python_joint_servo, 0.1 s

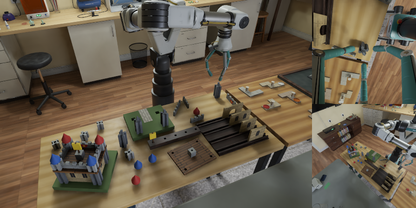R joints 113 15 -103 103 -74 79 109, 402 79 145, 0 0 -100, -91 42 0, 52, tips 0 -33 200, 28 16 199, -28 16 200. Torso joints 275. Base. Camera 1082 -665 720, -69 38 -61, 51 86 -4
arm.servo_j([1.980, 0.260, -1.798, 1.793, -1.296, 1.375, 1.902])
arm.gripper.move(0.052)
arm.move_thumb(0.000, -0.033, 0.200)
arm.move_index(0.028, 0.016, 0.199)
arm.move_middle(-0.028, 0.016, 0.200)
torso.move(0.275)
base.move(0.000, 0.000, 0.000)

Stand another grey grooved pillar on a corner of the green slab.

arm.servo_j([1.954, 0.218, -1.811, 1.775, -1.321, 1.348, 1.935])
arm.move_thumb(0.000, -0.033, 0.199)
arm.move_middle(-0.028, 0.016, 0.199)
